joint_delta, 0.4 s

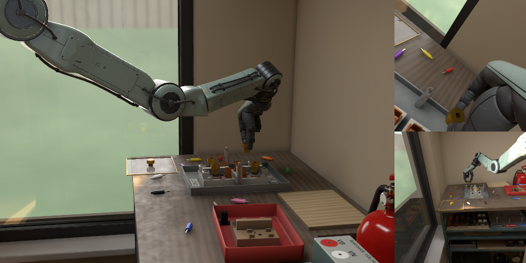R joints -16 52 52 34 -91 -68, 727 306 110, 1 -1 -100, 3 100 -1, 11, tips 19 35 148, 21 75 150, 9 54 76, -13 51 68. Torso joints 640. Base. Camera 219 -1144 500, 22 95 -22, 97 -23 0

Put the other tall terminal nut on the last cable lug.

R527549396523447341489t502515496i502486496m500500500r500500500 B500500500
